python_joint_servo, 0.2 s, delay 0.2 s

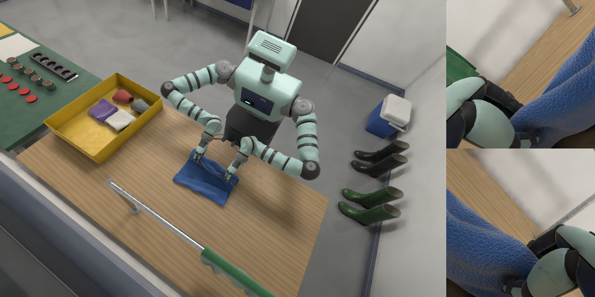R joints 84 54 -81 129 56 -107 134, 509 -100 870, 29 0 -96, 96 -1 29, 9, tips 12 28 104, 18 49 105, 3 50 105. L joints 85 51 -81 127 58 -107 134, 509 80 870, 28 0 -96, -96 1 -28, 11, tips 13 -27 104, 17 -50 105, 3 -51 105. Torso joints 178. Base. Camera 928 199 1832, -49 -20 -85, -53 84 10
right.servo_j([1.460, 0.942, -1.417, 2.249, 0.984, -1.860, 2.341])
right.gripper.move(0.009)
right.move_thumb(0.012, 0.028, 0.104)
right.move_index(0.018, 0.049, 0.105)
right.move_middle(0.003, 0.050, 0.105)
left.servo_j([1.483, 0.884, -1.422, 2.216, 1.005, -1.871, 2.342])
left.gripper.move(0.011)
left.move_thumb(0.013, -0.027, 0.104)
left.move_index(0.017, -0.050, 0.105)
left.move_middle(0.003, -0.051, 0.105)
torso.move(0.178)
base.move(0.000, 0.000, 0.000)

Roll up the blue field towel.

right.servo_j([1.557, 0.971, -1.331, 2.177, 1.163, -1.786, 2.207])
right.gripper.move(0.000)
right.move_thumb(0.013, 0.031, 0.103)
right.move_index(0.018, 0.047, 0.104)
right.move_middle(0.003, 0.049, 0.105)
left.servo_j([1.572, 0.932, -1.339, 2.154, 1.159, -1.791, 2.200])
left.gripper.move(0.000)
left.move_thumb(0.014, -0.038, 0.101)
left.move_index(0.018, -0.042, 0.103)
left.move_middle(0.004, -0.047, 0.103)
